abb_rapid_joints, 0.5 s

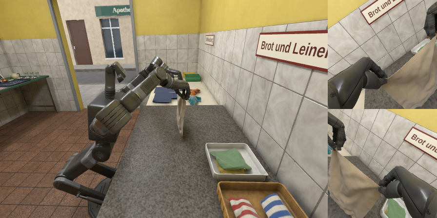R joints 150 49 -103 110 -87 56 -129, 510 -114 292, 29 26 -92, 88 30 36, 0, tips 13 42 124, 21 49 125, 5 49 126, -13 47 122, -28 49 109. L joints 134 48 -80 111 81 -74 57, 510 122 293, 31 -19 -93, -91 22 -35, 0, tips 15 -40 125, 21 -50 126, 6 -48 126, -13 -47 122, -28 -49 109. Torso joints 171. Base. Camera 382 -972 604, 1 91 -41, 100 -3 -3
T_ROB_R: MoveAbsJ [150.0,49.2,-102.7,109.6,-87.0,55.6,-128.6], vmax, fine, tool0;
T_ROB_R: g_MoveTo 0.0;
T_ROB_R: Set_thumb [13.4,42.2,124.0];
T_ROB_R: Set_index [21.4,48.7,125.1];
T_ROB_R: Set_middle [5.3,49.3,126.3];
T_ROB_R: Set_ring [-12.5,47.1,121.8];
T_ROB_R: Set_little [-27.8,49.0,109.2];
T_ROB_L: MoveAbsJ [133.6,48.1,-80.2,110.8,81.2,-73.7,56.8], vmax, fine, tool0;
T_ROB_L: g_MoveTo 0.0;
T_ROB_L: Set_thumb [14.7,-39.6,125.2];
T_ROB_L: Set_index [21.3,-50.3,125.7];
T_ROB_L: Set_middle [5.9,-48.4,125.8];
T_ROB_L: Set_ring [-12.5,-47.3,121.8];
T_ROB_L: Set_little [-27.6,-48.7,109.3];
Set_torso [170.9];
Set_base [0.0,0.0,0.0];

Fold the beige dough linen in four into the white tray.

T_ROB_R: MoveAbsJ [148.3,48.2,-103.0,107.8,-86.1,55.7,-130.5], vmax, fine, tool0;
T_ROB_R: Set_thumb [19.8,76.2,105.7];
T_ROB_R: Set_index [18.6,28.9,115.7];
T_ROB_R: Set_middle [4.7,36.8,119.6];
T_ROB_R: Set_ring [-12.5,47.4,121.8];
T_ROB_R: Set_little [-27.6,49.2,109.1];
T_ROB_L: MoveAbsJ [132.2,47.3,-80.9,109.2,81.3,-73.6,55.7], vmax, fine, tool0;
T_ROB_L: Set_thumb [20.0,-77.3,105.6];
T_ROB_L: Set_index [18.8,-29.1,115.4];
T_ROB_L: Set_middle [4.9,-37.3,119.5];
T_ROB_L: Set_ring [-12.5,-47.8,121.8];
T_ROB_L: Set_little [-27.4,-49.4,109.3];
Set_base [0.0,0.1,0.0];
